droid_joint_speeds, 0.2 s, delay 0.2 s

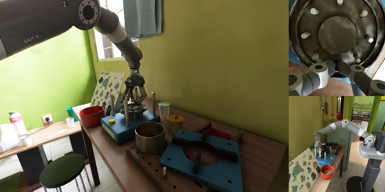R joints 9 59 38 67 -56 77 -97, 739 136 139, -1 0 -100, -25 97 1, 0, tips 0 -14 175, 30 106 172, 0 10 177, -30 98 176. Torso joints 925. Base. Camera 233 -449 400, 67 69 -28, 70 -71 -7

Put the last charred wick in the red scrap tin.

[0.00, -0.14, 0.01, -0.04, 0.03, 0.18, -0.11, 1.00, 0.000, 0.000, 0.000, 0.000, 0.000, 0.000, 0.000, 0.000, 0.000, 0.000, 0.000, 0.000, 0.000, 0.000, 0.000, 0.00]
